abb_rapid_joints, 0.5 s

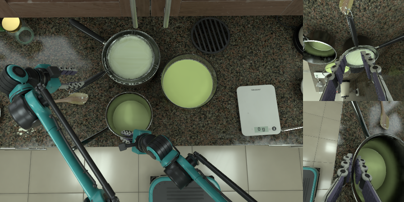R joints -42 44 141 16 60 131, 498 324 1006, 21 51 -83, 98 -11 18, 8. L joints 35 57 92 30 92 -94, 693 488 1169, 25 -43 -87, 86 51 0, 40. Torso joints 271. Camera 424 223 2126, 19 -1 -98, -1 -100 0
T_ROB_R: MoveAbsJ [-42.0,43.5,140.5,16.1,59.9,130.8], vmax, fine, tool0;
T_ROB_R: g_MoveTo 7.6;
T_ROB_L: MoveAbsJ [35.0,57.1,92.5,29.8,91.9,-93.8], vmax, fine, tool0;
T_ROB_L: g_MoveTo 39.7;
Set_torso [270.9];

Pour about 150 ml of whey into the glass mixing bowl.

T_ROB_R: MoveAbsJ [-42.2,38.5,136.2,15.4,58.8,130.7], vmax, fine, tool0;
T_ROB_R: g_MoveTo 0.0;
T_ROB_L: MoveAbsJ [35.0,57.0,92.6,29.8,91.9,-93.8], vmax, fine, tool0;
